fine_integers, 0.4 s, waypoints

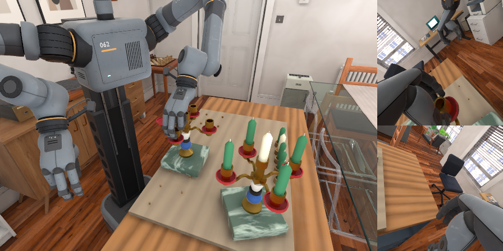R 418 -366 180, 0 1 -100, 88 -47 -1, 49, tips 16 14 123, 27 80 125, 6 80 124, -13 40 67. L 476 -70 216, 2 0 -100, -34 94 -1, 32, tips 17 -22 123, 26 -72 125, 6 -71 124, -13 -40 67. Base. Camera 869 -441 567, -57 63 -53, 75 67 -1
41754,-36564,18029,-26863,-16116,-8,4930,1643,1379,12323,2653,7965,12474,560,7954,12449,-1311,4035,6688,47601,-7037,21557,-5364,30789,-79,3246,1722,-2238,12312,2576,-7152,12476,560,-7116,12421,-1312,-4041,6654,0,0,0

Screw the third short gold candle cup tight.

41768,-36569,18016,-26864,-16115,-9,4947,1654,1387,12325,2649,7970,12471,560,7950,12453,-1328,4033,6698,47576,-7093,21412,-884,31249,-32,823,1772,-3535,12118,2518,-6368,12429,560,-6395,12288,-1313,-4041,6509,0,0,4
